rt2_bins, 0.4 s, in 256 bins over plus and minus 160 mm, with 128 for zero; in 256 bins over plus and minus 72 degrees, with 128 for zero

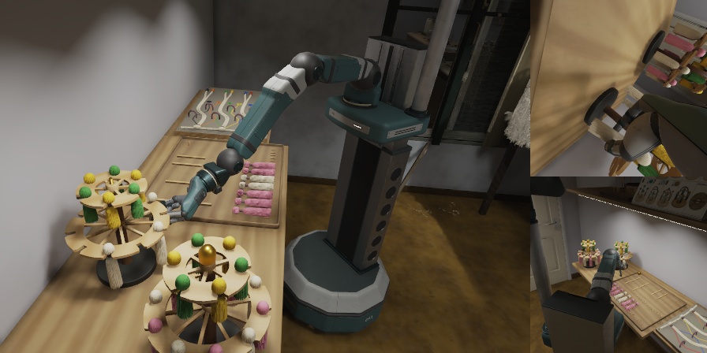R 880 146 90, 86 -43 -28, 38 90 -21, 9, tips 15 30 124, 15 63 125, 7 45 62. Base. Camera 1049 901 658, -47 -72 -51, -85 52 6

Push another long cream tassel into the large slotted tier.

0 128 143 128 132 132 129 255 128 128 128 128 128 128 128 128 128 128 128 128
